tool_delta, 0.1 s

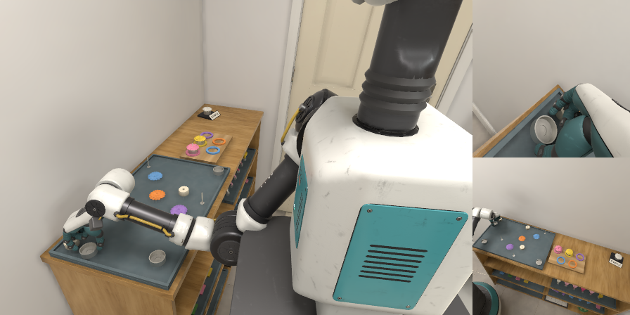R -386 611 509, -2 100 0, -100 -2 -8, 31, tips 15 15 125, 15 79 126, 6 43 74, -10 40 66, -22 39 60. Base. Camera 650, 2 52 85, 100 -4 0

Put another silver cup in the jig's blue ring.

R500500506500500500501t500499500i500500500m499500500r500500500l501499500 B500500500
